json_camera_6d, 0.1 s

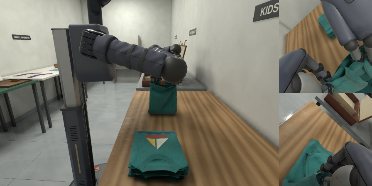R 87 -62 992, 7 95 29, 9 -29 95, 0, tips 14 39 125, 22 51 126, 3 50 127, -13 47 121, -28 49 109. L 212 -62 982, 2 96 29, 9 -29 95, 0, tips 16 -36 125, 22 -51 126, 7 -51 127, -13 -47 121, -28 -49 109. Base. Camera 443, -2 -96 -29
{"right": {"position": [0.087, -0.062, 0.992], "rotation": [-0.994, 0.039, 0.103, 0.087, -0.294, 0.952], "gripper": 0.000, "thumb": [0.014, 0.039, 0.125], "index": [0.022, 0.051, 0.126], "middle": [0.003, 0.050, 0.127], "ring": [-0.013, 0.047, 0.121], "little": [-0.028, 0.049, 0.109]}, "left": {"position": [0.212, -0.062, 0.982], "rotation": [-0.996, -0.010, 0.090, 0.090, -0.293, 0.952], "gripper": 0.000, "thumb": [0.016, -0.036, 0.125], "index": [0.022, -0.051, 0.126], "middle": [0.007, -0.051, 0.127], "ring": [-0.013, -0.047, 0.121], "little": [-0.028, -0.049, 0.109]}, "base": [0.000, 0.000, 0.000]}

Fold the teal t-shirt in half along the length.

{"right": {"position": [0.089, -0.064, 1.015], "rotation": [-0.994, 0.040, 0.104, 0.087, -0.297, 0.951], "gripper": 0.000, "thumb": [0.020, 0.078, 0.103], "index": [0.019, 0.029, 0.115], "middle": [0.005, 0.036, 0.119], "ring": [-0.013, 0.047, 0.121], "little": [-0.028, 0.049, 0.109]}, "left": {"position": [0.214, -0.063, 1.005], "rotation": [-0.996, -0.015, 0.091, 0.091, -0.296, 0.951], "gripper": 0.000, "thumb": [0.020, -0.075, 0.104], "index": [0.018, -0.029, 0.115], "middle": [0.005, -0.038, 0.119], "ring": [-0.013, -0.047, 0.121], "little": [-0.028, -0.050, 0.109]}, "base": [0.000, 0.000, 0.000]}
